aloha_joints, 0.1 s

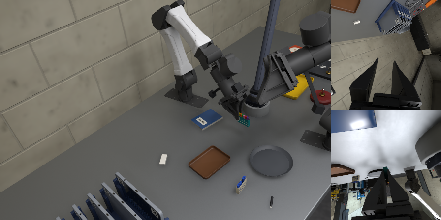R joints 75 -21 144 16 88 -2, 133 -16 58, 14 65 -75, -98 22 1, 9. L joints 31 -38 115 34 78 -42, 313 137 308, 67 -65 -35, 71 42 56, 40. Camera 909 357 792, -57 -54 -62, -59 79 -14
[0.548, -0.659, 2.000, 0.599, 1.359, -0.729, 0.53, 1.303, -0.364, 2.505, 0.276, 1.534, -0.033, 0.13]

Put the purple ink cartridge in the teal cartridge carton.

[0.548, -0.659, 2.000, 0.599, 1.359, -0.729, 0.53, 1.304, -0.312, 2.552, 0.195, 1.541, -0.031, 0.09]
